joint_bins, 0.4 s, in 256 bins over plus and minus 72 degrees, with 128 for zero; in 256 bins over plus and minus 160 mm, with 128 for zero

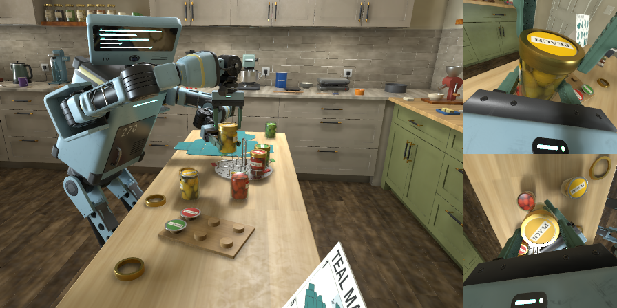R joints 138 14 -95 73 110 -97 126, 552 -58 272, 0 -1 -100, -92 -40 0, 72. L joints 106 24 -90 116 9 -57 -102, 559 -63 201, 78 -57 -27, -59 -81 0, 69. Torso joints 406. Base. Camera 978 -1126 553, -34 88 -32, 93 36 1

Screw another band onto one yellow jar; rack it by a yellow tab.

128 128 128 128 128 128 128 133 128 128 128 128 128 128 128 149 128 113 173 128
